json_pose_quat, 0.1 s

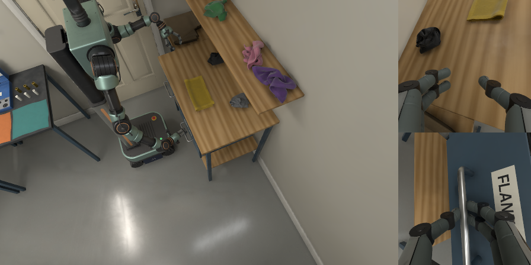R 342 -360 682, 72 45 -53, 59 -1 81, 3, tips 0 -13 145, 12 10 147, -12 6 147. L 525 221 920, 38 -55 -74, -92 -19 -33, 44, tips 0 31 145, 12 -30 147, -12 -30 146. Base. Camera 265 -1108 2148, 11 43 -90, 93 -36 -6
{"right": {"position": [0.342, -0.360, 0.682], "rotation": [0.166, 0.543, 0.684, 0.458], "gripper": 0.003, "thumb": [0.000, -0.013, 0.145], "index": [0.012, 0.010, 0.147], "middle": [-0.012, 0.006, 0.147]}, "left": {"position": [0.525, 0.221, 0.920], "rotation": [0.079, 0.689, -0.631, 0.349], "gripper": 0.044, "thumb": [0.000, 0.031, 0.145], "index": [0.012, -0.030, 0.147], "middle": [-0.012, -0.030, 0.146]}, "base": [0.000, 0.000, 0.000]}

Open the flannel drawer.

{"right": {"position": [0.307, -0.360, 0.683], "rotation": [0.163, 0.543, 0.686, 0.456], "gripper": 0.000, "thumb": [0.000, 0.006, 0.134], "index": [0.012, -0.009, 0.138], "middle": [-0.012, -0.009, 0.138]}, "left": {"position": [0.522, 0.221, 0.922], "rotation": [0.078, 0.688, -0.631, 0.350], "middle": [-0.012, -0.031, 0.146]}}
